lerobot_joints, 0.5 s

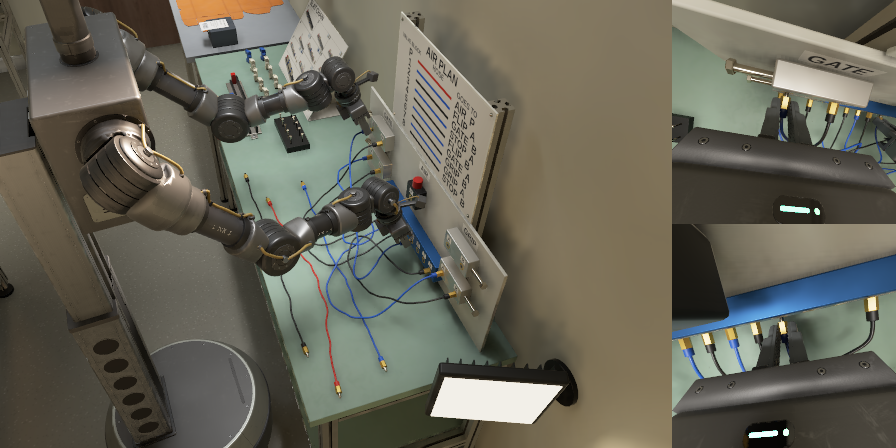R joints 34 -1 -18 58 -1 -70 23, 689 -164 69, 40 -3 -91, -7 -100 0, 12. L joints 42 -6 -14 72 16 -91 -5, 709 146 224, 40 -3 -91, -7 -100 0, 12. Torso joints 940. Base. Camera 119 -1053 1177, 27 65 -71, 92 -38 0
{"right_j1.pos": 34.4, "right_j2.pos": -1.4, "right_j3.pos": -18.0, "right_j4.pos": 58.4, "right_j5.pos": -1.2, "right_j6.pos": -69.5, "right_j7.pos": 22.7, "right_grip.pos": 11, "left_j1.pos": 41.6, "left_j2.pos": -6.2, "left_j3.pos": -13.9, "left_j4.pos": 72.5, "left_j5.pos": 16.0, "left_j6.pos": -90.9, "left_j7.pos": -4.6, "left_grip.pos": 11, "t1.pos": 939.6, "forward.pos": 0.0, "left.pos": 0.0, "turn_left.pos": 0.0}

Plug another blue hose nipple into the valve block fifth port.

{"right_j1.pos": 35.2, "right_j2.pos": -1.5, "right_j3.pos": -18.4, "right_j4.pos": 56.6, "right_j5.pos": -0.7, "right_j6.pos": -68.1, "right_j7.pos": 22.9, "right_grip.pos": 0, "left_j1.pos": 42.1, "left_j2.pos": -6.4, "left_j3.pos": -13.4, "left_j4.pos": 71.0, "left_j5.pos": 15.7, "left_j6.pos": -89.3, "left_j7.pos": -4.7, "left_grip.pos": 0, "t1.pos": 939.8, "forward.pos": 0.1, "left.pos": 0.0, "turn_left.pos": 0.0}
